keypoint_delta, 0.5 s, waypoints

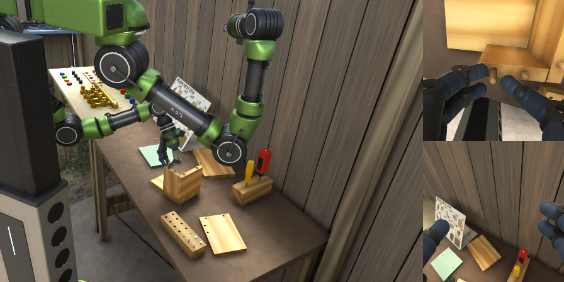R 140 208 1081, 29 33 90, 95 2 -31, 96, tips 0 -57 145, 12 56 146, -12 56 147. L -95 767 1173, -1 100 4, 74 3 -67, 13, tips 0 16 145, 12 -14 146, -12 -14 146. Base. Camera 1781, 5 48 88, 99 -11 0

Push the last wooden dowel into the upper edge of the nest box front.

R500500500496500502504500499t500499500i500501500m500501500 L492481516496500497503501491t500499500i500500500m500501500 B500500500
